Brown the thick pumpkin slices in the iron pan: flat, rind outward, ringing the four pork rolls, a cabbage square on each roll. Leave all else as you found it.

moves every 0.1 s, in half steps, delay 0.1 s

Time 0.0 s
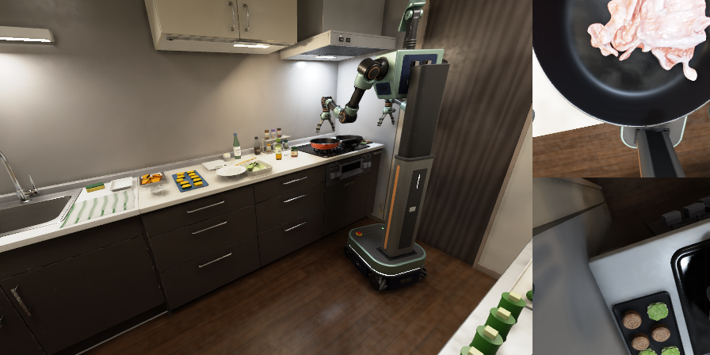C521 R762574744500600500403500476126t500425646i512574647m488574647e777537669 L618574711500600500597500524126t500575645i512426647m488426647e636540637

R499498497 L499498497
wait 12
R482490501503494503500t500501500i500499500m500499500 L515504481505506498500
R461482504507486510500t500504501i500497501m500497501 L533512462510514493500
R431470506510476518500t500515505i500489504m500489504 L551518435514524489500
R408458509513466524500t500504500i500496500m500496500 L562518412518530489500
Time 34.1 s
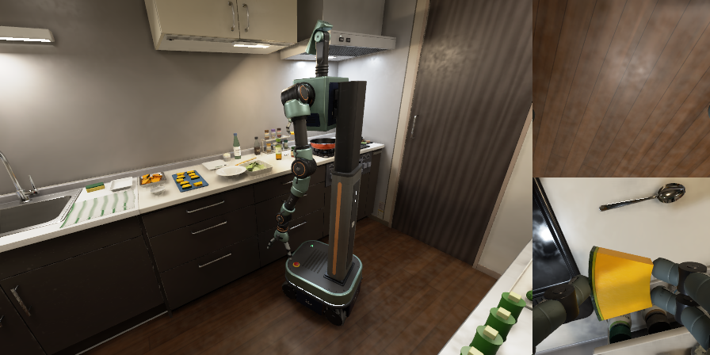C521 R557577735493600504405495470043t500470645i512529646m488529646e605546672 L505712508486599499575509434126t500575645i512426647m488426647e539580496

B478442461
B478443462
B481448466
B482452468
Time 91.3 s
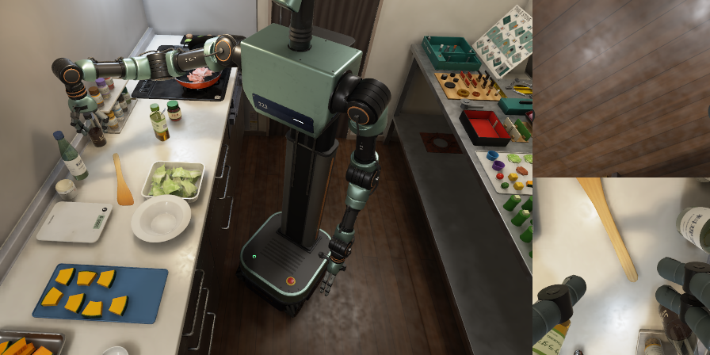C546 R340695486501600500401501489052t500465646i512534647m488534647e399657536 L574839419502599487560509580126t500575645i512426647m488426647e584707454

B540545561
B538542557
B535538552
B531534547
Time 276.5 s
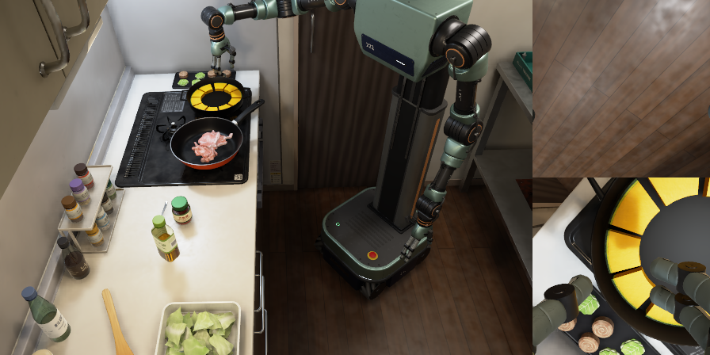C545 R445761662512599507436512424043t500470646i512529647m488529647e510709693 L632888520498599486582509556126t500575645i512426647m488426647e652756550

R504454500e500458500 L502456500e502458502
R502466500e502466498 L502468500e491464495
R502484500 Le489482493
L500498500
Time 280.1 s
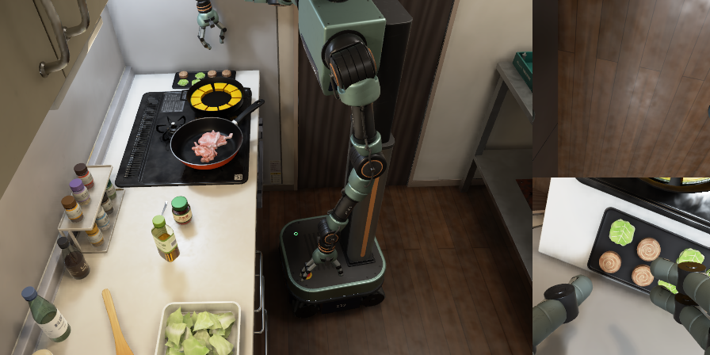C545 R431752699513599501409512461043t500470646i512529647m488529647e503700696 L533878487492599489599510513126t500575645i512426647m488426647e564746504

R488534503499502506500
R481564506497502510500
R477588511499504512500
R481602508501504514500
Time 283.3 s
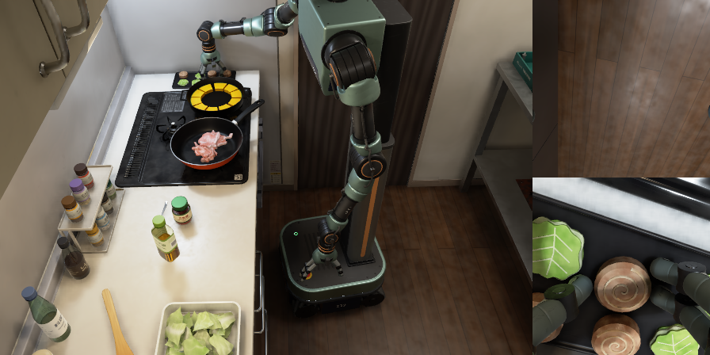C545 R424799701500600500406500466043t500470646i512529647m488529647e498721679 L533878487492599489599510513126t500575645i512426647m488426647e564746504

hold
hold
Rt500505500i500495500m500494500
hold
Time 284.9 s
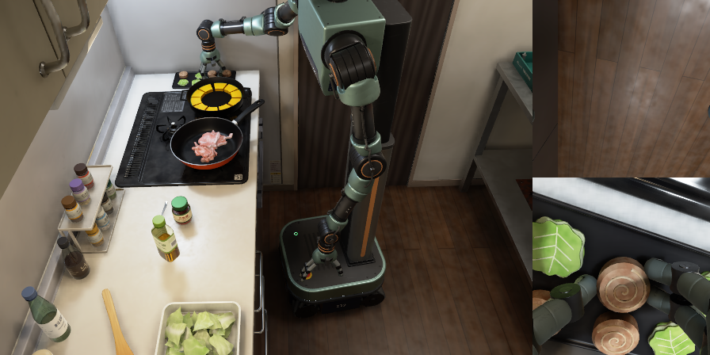C545 R424797701500600500406500466034t500474646i512525647m488525647e499721680 L533878487492599489599509513126t500575645i512426647m488426647e564746504

R498434502500526500500
R496420498500544500500
R497416490500558500500
R500418478500564500500
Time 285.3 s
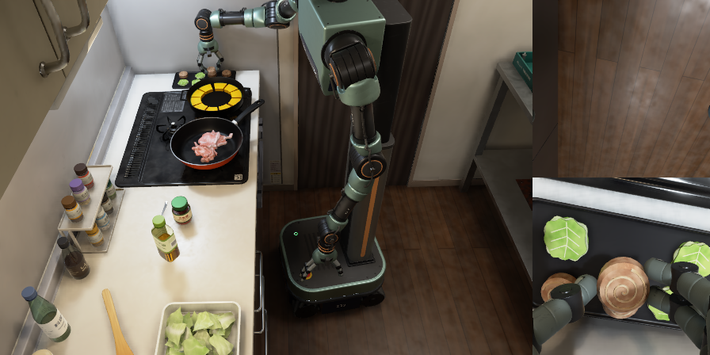C545 R423783702500600500401500483033t500474646i512524647m488525647e500716685 L533878487492599489599510513126t500575645i512426647m488426647e564746504

R504424461500566498500
R506438443500564496500
R504460429500564498500
R503480419500564500500
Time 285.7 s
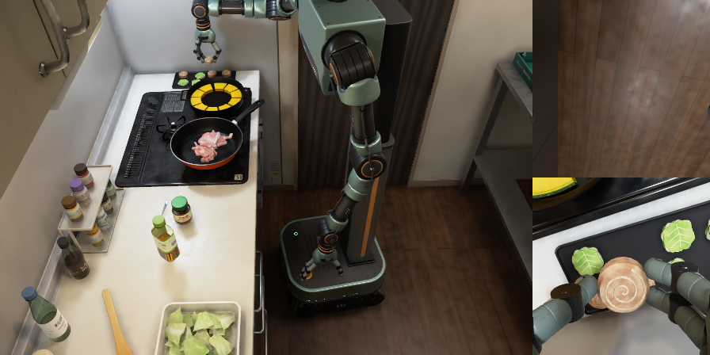C545 R423768694501600500405501531033t500474646i512524647m488525647e502711690 L533878487492599489599510513126t500575645i512426647m488426647e564746504

R503490413500566500500
R503496413498570500500i500497499m500496499
R503498413498572502500
R503498415498572502500
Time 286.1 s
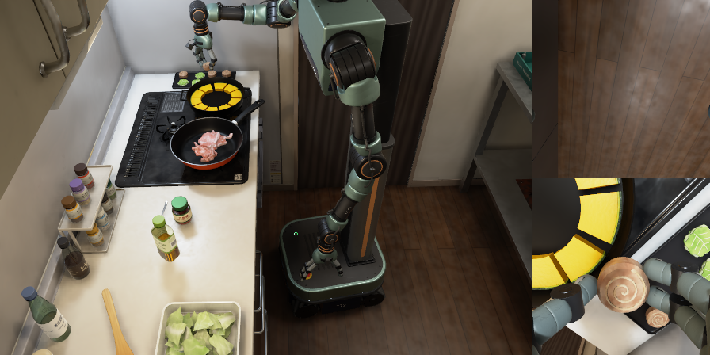C545 R423765676501600500432501573033t500474646i512524647m488525647e501717684 L533878487492599489599510513126t500575645i512426647m488426647e564746504

R503498415498574502500
R503502417496576500500
R502512425498574500500
R502520441500564498500
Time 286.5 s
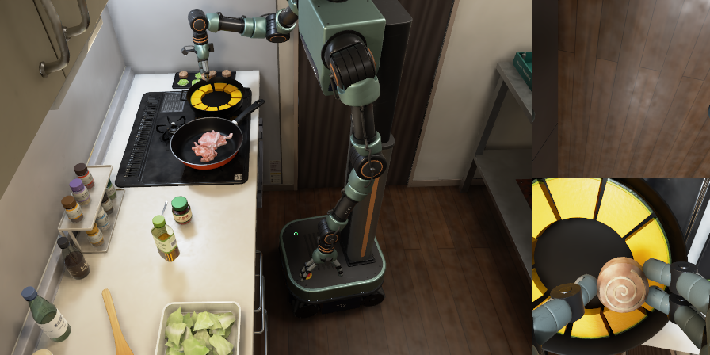C545 R424766657499600498481502598033t500474646i512524646m488525647e499727674 L533878487492599489599510513126t500575645i512426647m488426647e564746504

R502526462502546498500
R502524484502524498500
R503512494502510498500
hold
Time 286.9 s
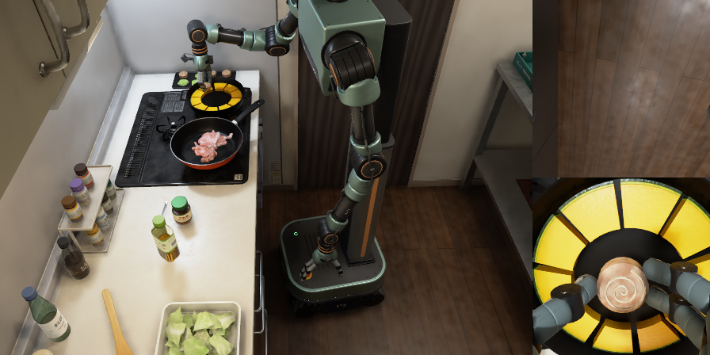C545 R423771648500600499516501599033t500474646i512524646m488524647e499733664 L533878487492599489599509513126t500575645i512426647m488426647e564746504

hold
hold
hold
hold
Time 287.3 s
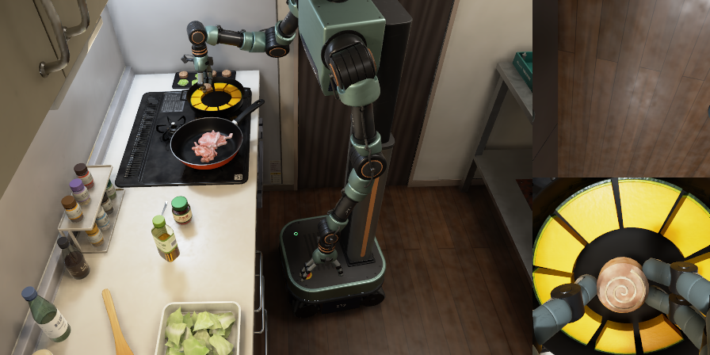C545 R424772648501600500518500598033t500474646i512524646m488524647e498734663 L533878487492599489599510513126t500575645i512426647m488426647e564746504

R502500502
hold
R502498500
hold
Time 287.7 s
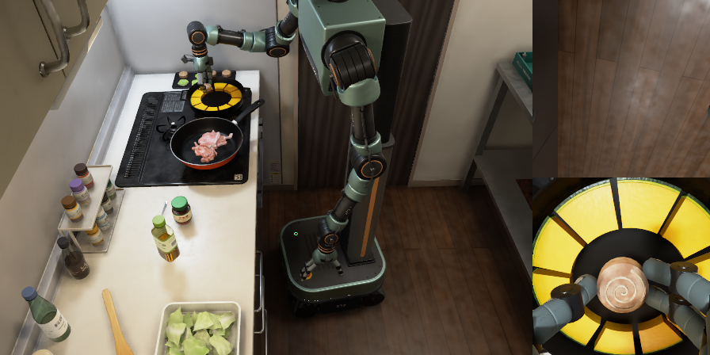C545 R424772648501600500518500598033t500474646i512524646m488524647e499734663 L533878487492599489599510513126t500575645i512426647m488426647e564746504

hold
hold
hold
R502500500
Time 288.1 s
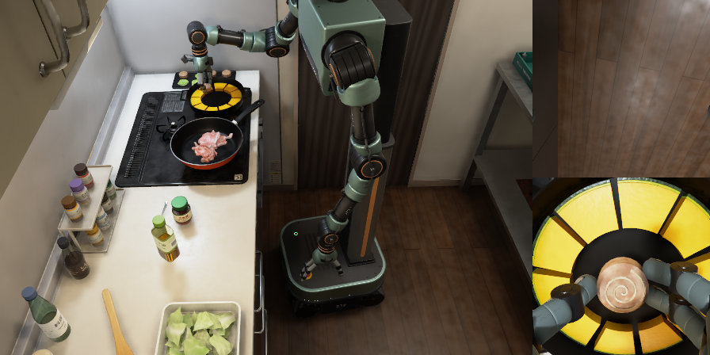C545 R424772648501600500518500598033t500474646i512524646m488524647e498734663 L533878487492599489599510513126t500575645i512426647m488426647e564746504

R500512500
R500528500500500502500
R500536500
R500540502
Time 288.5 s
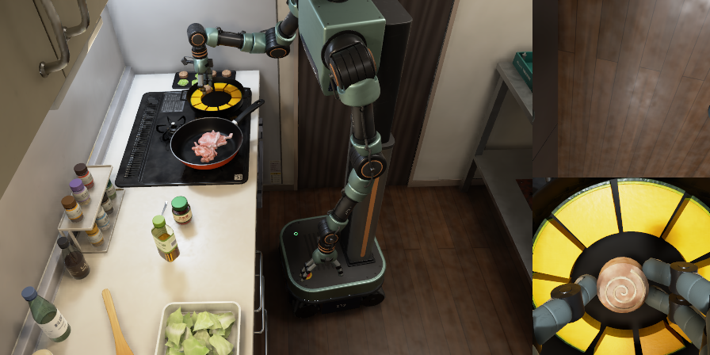C545 R423775648500600500517500598033t500474646i512524646m488524647e499735662 L533878487492599489599510513126t500575645i512426647m488426647e564746504

R500536500
R502532500
R502522500
R502512500i500499500m500498499
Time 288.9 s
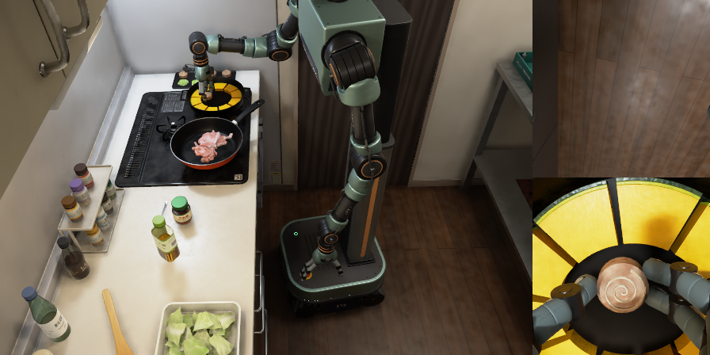C545 R423784649500600500518500598033t500474646i512524646m488524647e501736660 L533878487492599489599510513126t500575645i512426647m488426647e564746504

Rt500501500m500499500
Rt500499500i500501500m500501500
Rt500498500i500502500m500502500
Rt500496500i500504500m500504500
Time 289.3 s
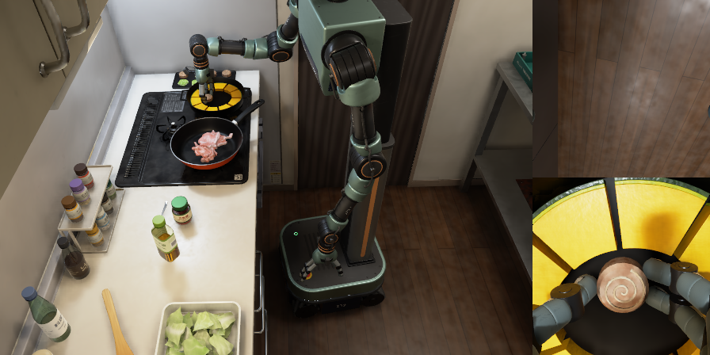C545 R423785649500600500518500598034t500474646i512524646m488525647e501737659 L533878487492599489599510513126t500575645i512426647m488426647e564746504

Rt500497500m500503500
hold
hold
Ri500501500
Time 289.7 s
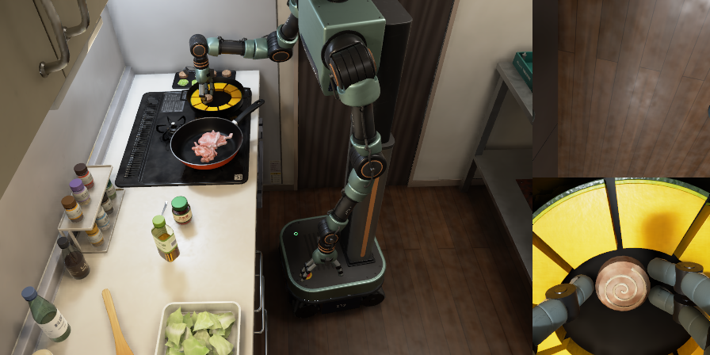C545 R423785649500600500518500598041t500470646i512527646m488528647e501737659 L533878487492599489599510513126t500575645i512426647m488426647e564746504

hold
hold
hold
hold
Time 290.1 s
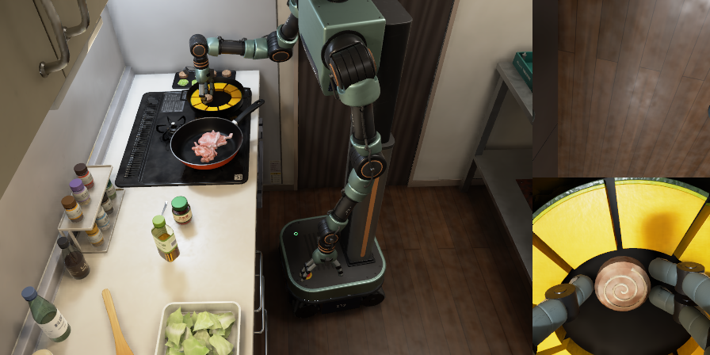C545 R423785649500600500518500598041t500470646i512528646m488528647e501737659 L533878487492599489599509513126t500575645i512426647m488426647e564746504

hold
hold
hold
R504492500
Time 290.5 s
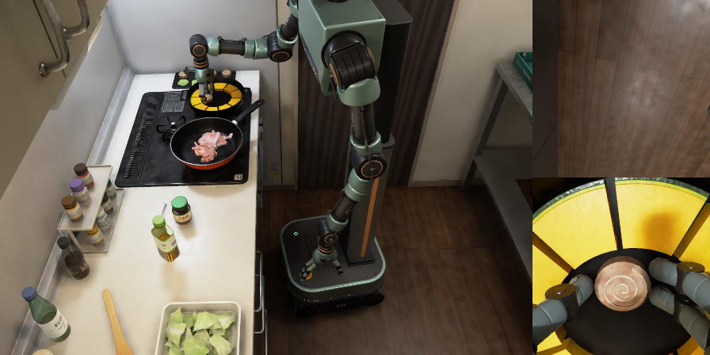C545 R423785649500600500518500598041t500470646i512528646m488528647e501737659 L533878487492599489599510513126t500575645i512426647m488426647e564746504

R504482500
R504464502
R502448504500496502500t500499500i500501500m500501500
R504434516500474502500
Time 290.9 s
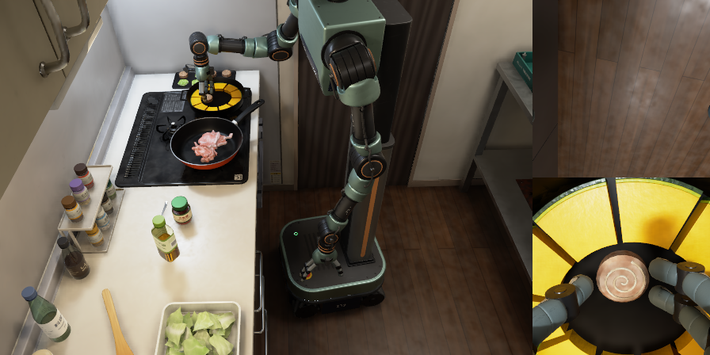C545 R423782649500600500518500598041t500470646i512528646m488528647e501736660 L533878487492599489599510513126t500575645i512426647m488426647e564746504

R506430534498450504500
R513444567498430502500
R522466596500420498500
R525482616502420496500
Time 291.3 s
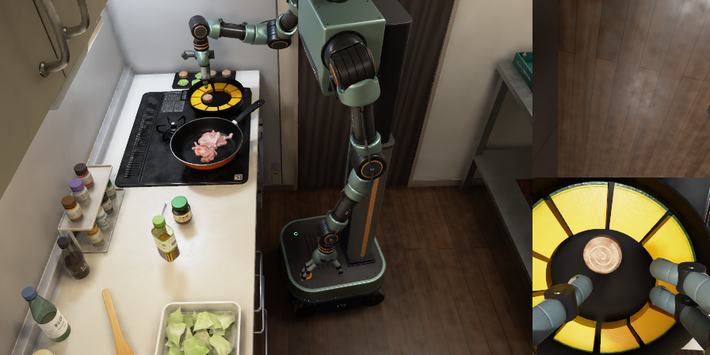C545 R424768657498600499484501599043t500469646i512529646m488529647e501728674 L533878487492599489599509513126t500575645i512426647m488426647e564746504

R521492624501422494500
R520494631499428492500
R518496629499434492500
R521510624501436494500
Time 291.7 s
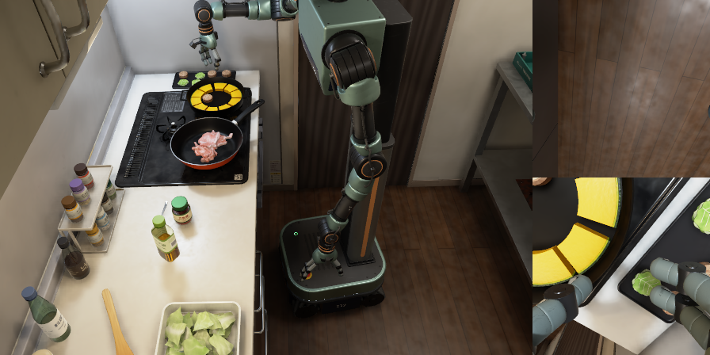C545 R429766684503600499432503573043t500469646i512529646m488529647e506710692 L533878487492599489599510513126t500575645i512426647m488426647e564746504

R530532613504434496500
R533554579508430501500
R533570547513426505500
R528562515513444505500
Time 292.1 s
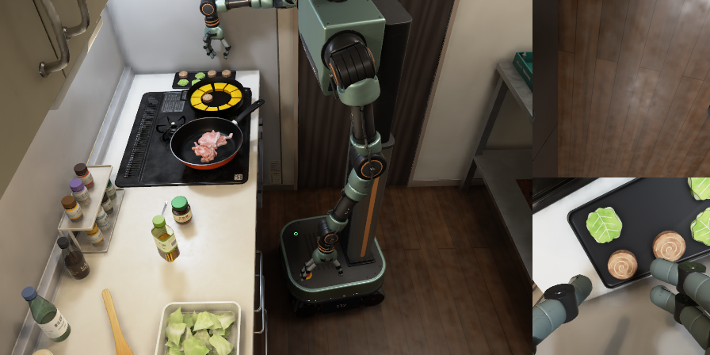C545 R434773708505600504405504531043t500469646i512529646m488529647e509703697 L533878487492599489599510513126t500575645i512426647m488426647e564746504

R520544500511464505500
R512522495506482503500
hold
hold
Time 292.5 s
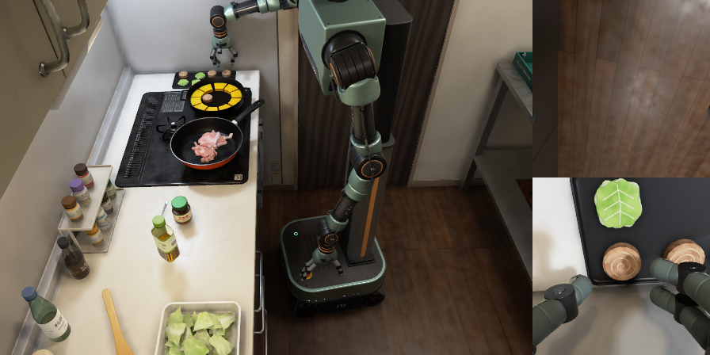C545 R438784710500599512400500502043t500469646i512529646m488529647e514704698 L533878487492599489599510513126t500575645i512426647m488426647e564746504

hold
hold
hold
hold
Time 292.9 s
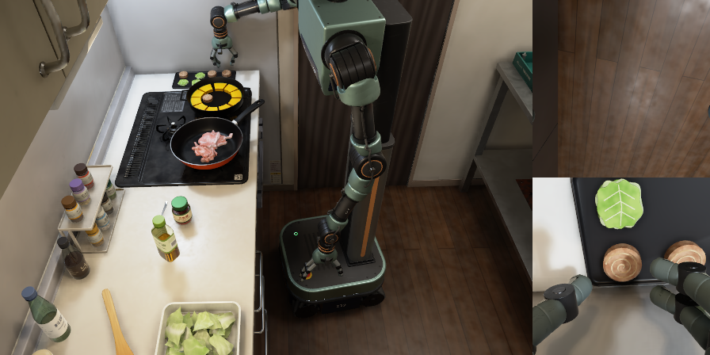C545 R438784710500599512400500502043t500469646i512529646m488529647e514704698 L533878487492599489599510513126t500575645i512426647m488426647e564746504

R500496498
hold
hold
hold
